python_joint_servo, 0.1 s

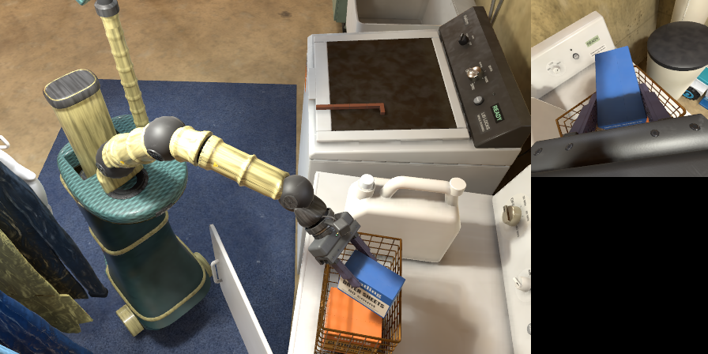R joints -6 40 19 62 -34 28 -153, 804 191 1234, 80 15 -58, 18 -98 -1, 58. Torso joints 694. Camera 1006 -266 2139, -46 41 -79, 67 74 -1
arm.servo_j([-0.106, 0.701, 0.333, 1.076, -0.587, 0.489, -2.671])
arm.gripper.move(0.058)
torso.move(0.694)

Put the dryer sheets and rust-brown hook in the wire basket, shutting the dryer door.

arm.servo_j([-0.111, 0.699, 0.308, 1.128, -0.602, 0.436, -2.639])
arm.gripper.move(0.048)
